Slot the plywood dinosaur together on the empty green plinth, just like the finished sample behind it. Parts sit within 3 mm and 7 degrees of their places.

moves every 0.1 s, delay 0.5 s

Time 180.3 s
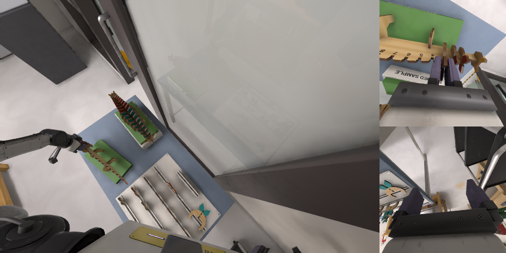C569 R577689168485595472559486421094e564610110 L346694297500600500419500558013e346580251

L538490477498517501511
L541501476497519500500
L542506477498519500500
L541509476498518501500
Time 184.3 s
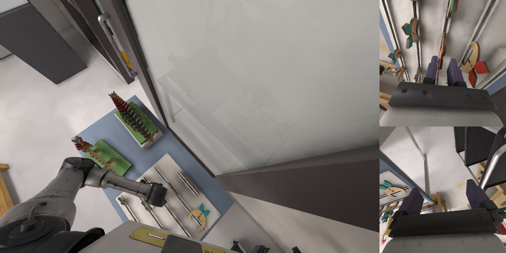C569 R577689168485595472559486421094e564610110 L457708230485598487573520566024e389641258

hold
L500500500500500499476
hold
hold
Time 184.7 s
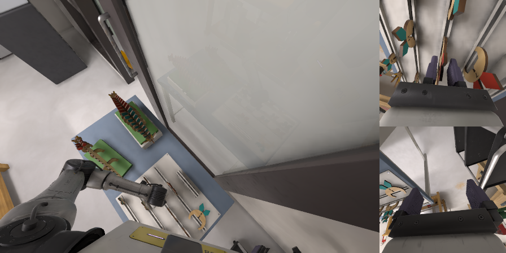C569 R577689168485595472559486421094e564610110 L456715229485598487573520566024e389642257

hold
hold
hold
hold
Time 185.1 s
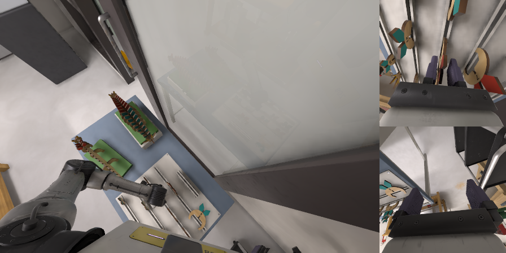C569 R577689168485595472559486421094e564610110 L456716229486598487573519566020e389642256

hold
L501494501
L502487502
L502476503
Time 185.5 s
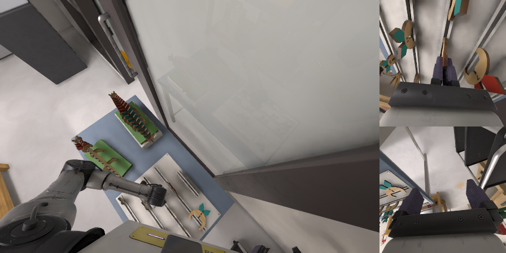C569 R577689168485595472559486421094e564610110 L456716229486598487573519566006e389642256

L501466505500499500500e495492510
L498455509501497501500
L494450516502494501500
L488453523502489501500
L481461530503484501500
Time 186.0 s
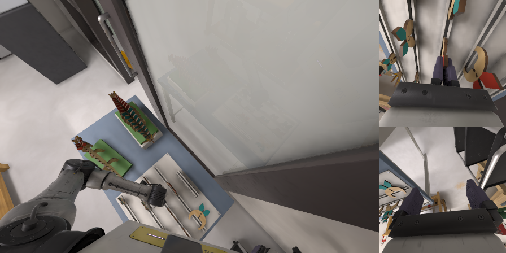C569 R577689168485595472559486421094e564610110 L456712229486598487573519566006e388641257

L476473533503482501500
L474483534504481501500
L471489532504481501500
L468491529504480500500
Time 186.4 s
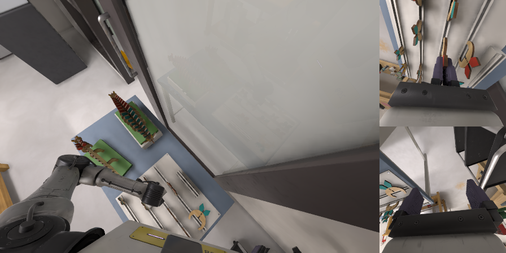C569 R577689168485595472559486421094e564610110 L456695233486598488570518569006e385637261

L464491526503480500500
L462491524503481501500
L461491523504481501500
L460491521504481500500
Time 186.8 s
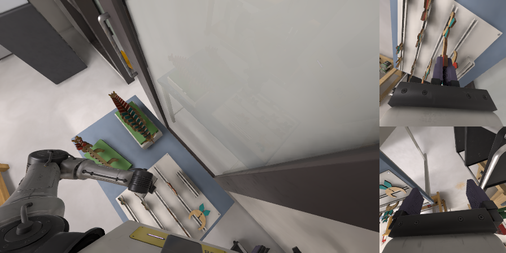C569 R577689168485595473559486421094e564610110 L447683246488599489550516585006e372625263

L459491520503481500500
L458491519503481500500
L457491519503481500500
L456491518503481500500
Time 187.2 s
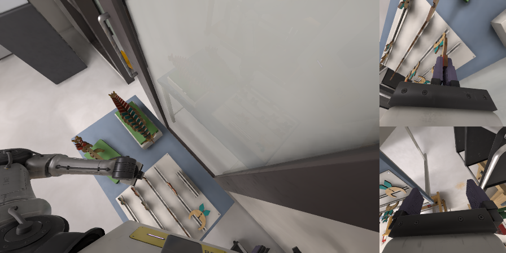C569 R577689168485595473559486421094e564610110 L430678259491599491520511597006e356603259

L455491517502480499500
L455491516502480499500
L455491516503481499500
L455491516503481500500
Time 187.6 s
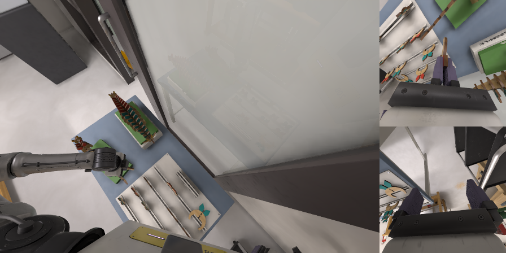C569 R577689168485595473559486421094e564610110 L413675268493600494492506600006e347584252

L455491516502481500500
L455491517502481499500
L455492517502481499500e499482489
L454494516502480499500e499490489
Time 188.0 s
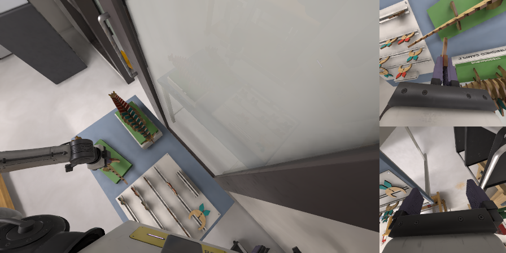C569 R577689168485595472559486421094e564610110 L394671275496600495464503593006e344567246

L455500516502480499500e500496496
L458508515502482499500e500505502
L472523510501489499500
L488534505500495500500
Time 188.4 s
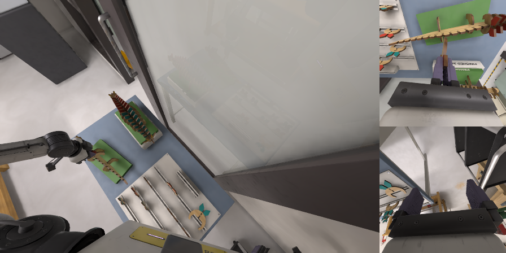C569 R577689168485595472559486421094e564610110 L377667281498600498442501582006e344559243

L499531501
L500520499
L499508499
L500502500
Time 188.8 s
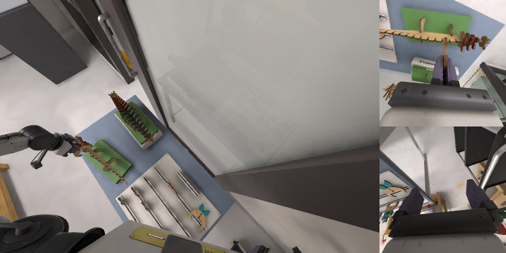C569 R577688168485595472559486421094e564609110 L356668289500600500420500560006e343559241

hold
hold
L501508501500500499508
L502515502
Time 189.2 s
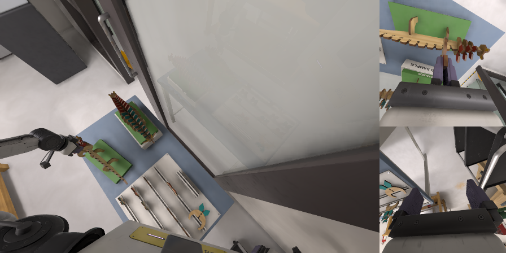C569 R577689168485595472559486421094e564610110 L355680289500600500419500558006e344566245

L502516501
L500512500
L499510500
L499510500
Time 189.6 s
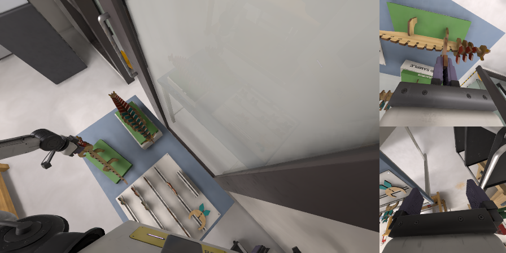C569 R577689168485595472559486421094e564610110 L355680290500600500419500558006e344566245

L500510500
L500509500501500500500
L500508500
L500508500
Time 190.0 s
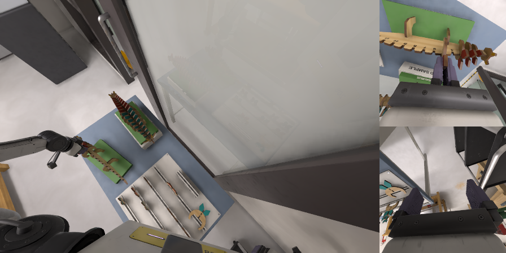C569 R577689168485595472559486421094e564610110 L355687290501600500419501558006e344572247

hold
hold
hold
hold
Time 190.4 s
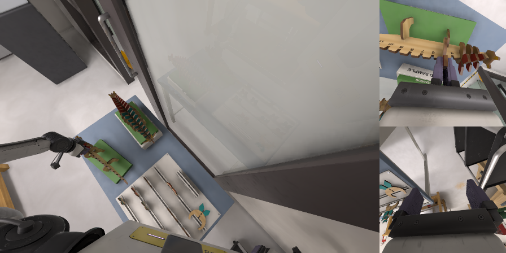C569 R577689168485595472559486421094e564610110 L355690290501600500419500558006e345574248

L500501500500500500512
hold
hold
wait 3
L500498500
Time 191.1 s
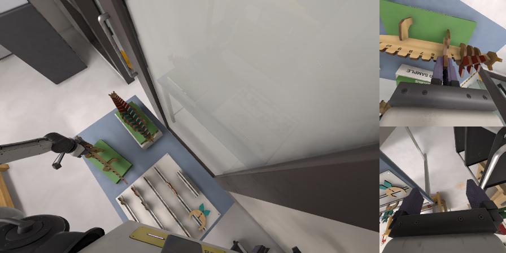C569 R577689168485595472559486421094e564610110 L355692290500600501419500558006e345576248

L500494500
L500486500
L500475500
L502465499
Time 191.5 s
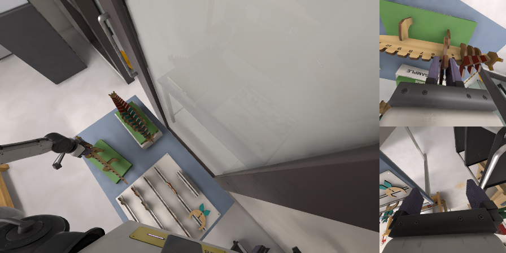C569 R577689168485595472559486421094e564610110 L355692290501600501419500558018e345576248

L507456497500502500500
L517457491499506500500
L532474483499510501500
L544493477498514501500
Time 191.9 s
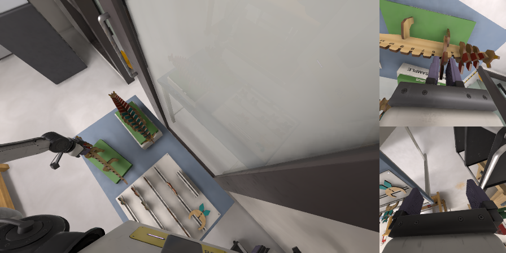C569 R577689168485595472559486421094e564610110 L355686290500600500419500558018e344571247

L550506474498515501500
L550510474498516501500
L550511474499516500500
L550510474498515500500
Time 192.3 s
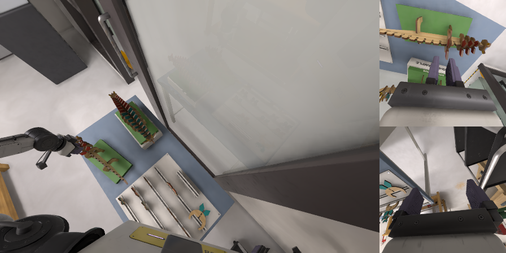C569 R577689168485595472559486421094e564610110 L362670286499600500424499565018e344558242

L550510474498515501500
L550510474498515501500
L550510474498516500500
L549510474498516500500
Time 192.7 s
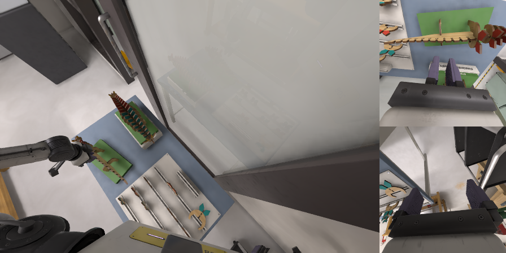C569 R577689168485595472559486421094e564610110 L383673275498600498441500580018e344563244

L549510474498515500500e515550515
L549511472498515501500e518553516
L548510473498516501500
L548510471498516500500
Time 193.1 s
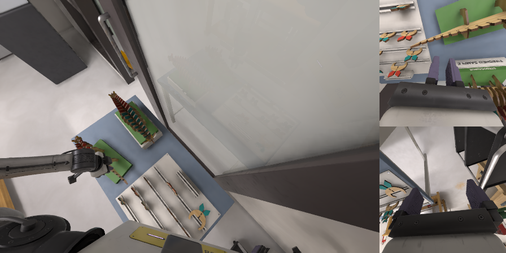C569 R577689168485595472559486421094e564610110 L404677264496600496460502592018e346579249

L547511470498516500500
L547511469497516500500
L546510469497516500500
L545510467497515500500
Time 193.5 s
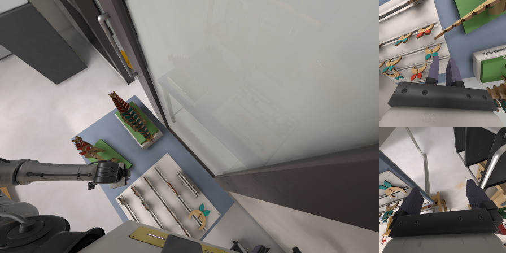C569 R577689168485595472559486421094e564610110 L425682252494600495482504598018e354601255

L544510466497516500500
L544510465497516500500e552543498
L542511464498516500500e553538496
L541511463498516500506
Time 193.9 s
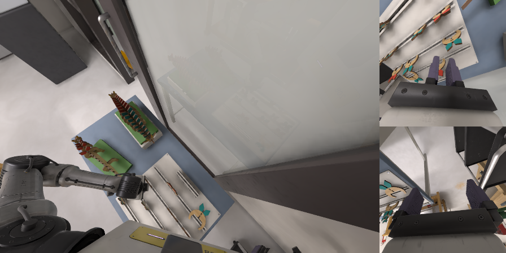C569 R577689168485595472559486421094e564610110 L445686239492599493506508600018e369625257

L540510461497516500500
L540510460496516499500
L539510460496516499500
L537510459497516499500
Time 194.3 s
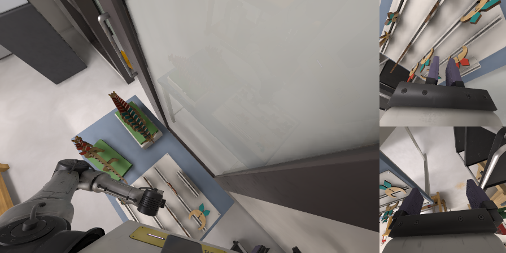C569 R577689168485595472559486421094e564610110 L463690224490599491529511595018e391644256

L537510459497516499500
L536511460496515499500
L533511465497514499500
L526510473497511500500
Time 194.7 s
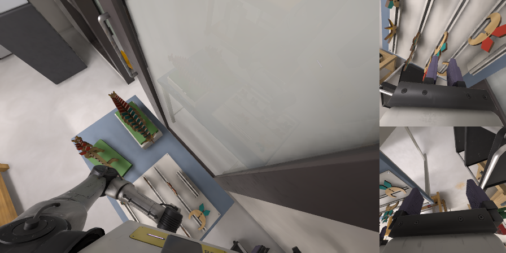C569 R577689168485595472559486421094e564610110 L480695207488599489550516585024e413655250

L515510484498506500500
L506510494
L500506499500501499500
hold
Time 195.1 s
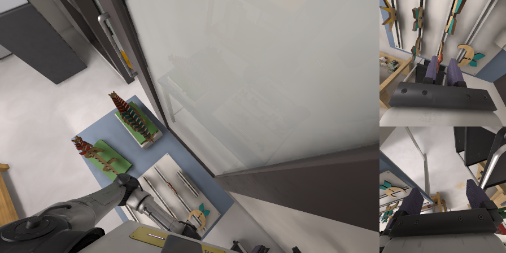C569 R577689168485595472559486421094e564610110 L495700190487598488568518571024e433660241

L500500500500500500500
hold
R500499500
R500497500e500497500 L500501500e501496503
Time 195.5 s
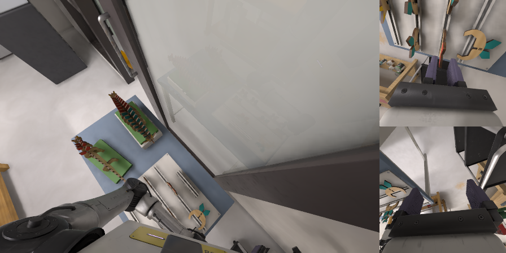C569 R577689168485595472559486421094e564610110 L499703186486598487572519566024e438661238

R500493500e500492500 Le501492502
R500488500e500488500 Le500488501
R500485500e500485500 Le499485499
R500483500e500482500 Le499482499
R500482500e500481500 Le499481498
R500482500e500482500 Le500482498
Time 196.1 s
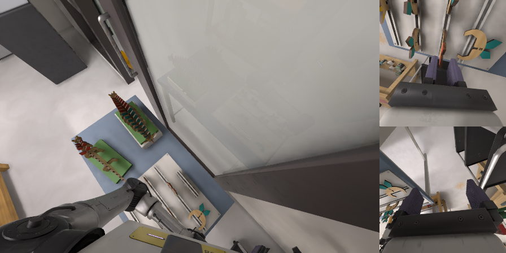C569 R577688168485595472559486421094e564609110 L499704186486598487572519566024e438660238

R500484500e500484500 L500500500e500484498
R500486500e500486500 L500499500e500486498
R500490500e500490500 Le500490499
R500495500 L500499500
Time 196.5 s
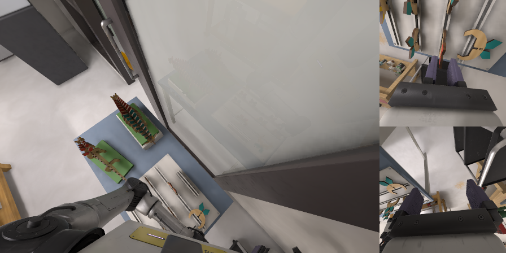C568 R583682170486595472560486422094e571602111 L505705186486598487571519567024e443653237

hold
hold
hold
L499505499
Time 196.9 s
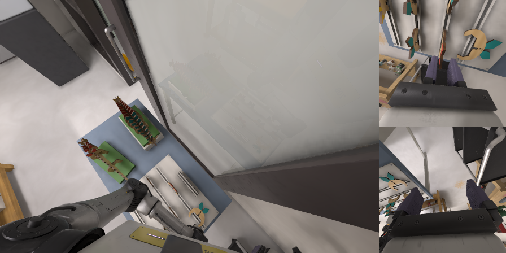C568 R583686170485595472560486421094e571607111 L505715187486598487572519567024e444658238

L498511499
L496519497
L496524496
L496521496
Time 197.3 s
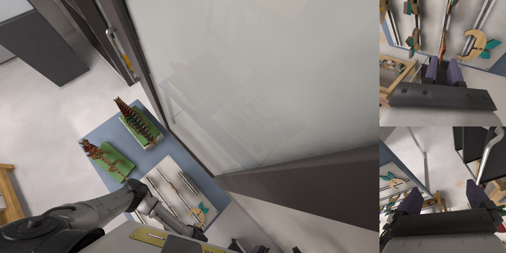C568 R579685169485595472560486421094e567606111 L501714187486598487572519567024e440657237

L498514498
L499507500
hold
hold
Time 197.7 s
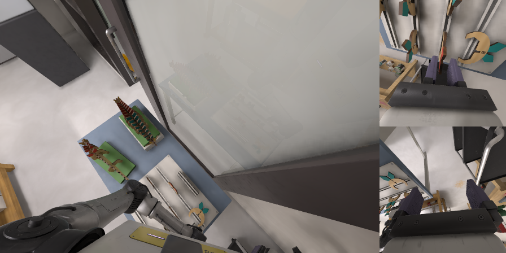C568 R579684169485595472560486421094e567606111 L500721186486598487572519567024e440657235

L499500500499500500476
hold
L500500500
hold
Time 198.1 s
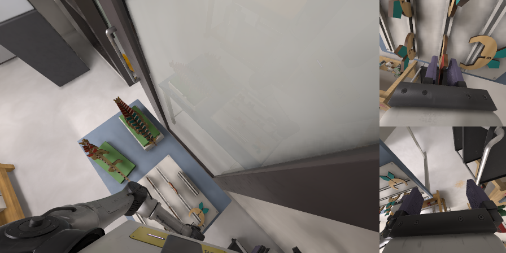C568 R579684169485595472560486421094e567606111 L499725185486598487572519567024e440657234

hold
hold
hold
hold
hold
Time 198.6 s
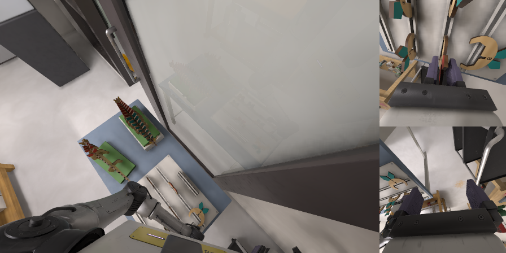C568 R579684169485595472560486421094e567606111 L499725185486598486572520567017e440657234

hold
L501494501
L501488502
L501478503
L499470505501499500500
L493461510501496501500
